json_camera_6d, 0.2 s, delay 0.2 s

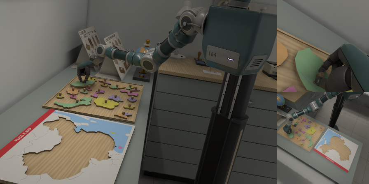R -325 -69 1611, -14 93 34, -94 -23 24, 1, tips 15 36 125, 16 59 126, 6 44 65, -10 42 57, -22 41 52. Base. Camera 564, 14 -93 -33
{"arm": {"position": [-0.325, -0.069, 1.611], "rotation": [-0.303, 0.286, -0.909, -0.942, -0.231, 0.242], "gripper": 0.001, "thumb": [0.015, 0.036, 0.125], "index": [0.016, 0.059, 0.126], "middle": [0.006, 0.044, 0.065], "ring": [-0.010, 0.042, 0.057], "little": [-0.022, 0.041, 0.052]}, "base": [0.000, 0.000, 0.000]}

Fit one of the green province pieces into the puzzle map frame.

{"arm": {"position": [-0.318, -0.096, 1.585], "rotation": [-0.304, 0.285, -0.909, -0.942, -0.232, 0.242], "gripper": 0.000, "thumb": [0.016, 0.044, 0.122], "index": [0.017, 0.052, 0.124], "middle": [0.006, 0.044, 0.065], "ring": [-0.011, 0.043, 0.057], "little": [-0.021, 0.041, 0.052]}, "base": [0.000, 0.000, 0.000]}
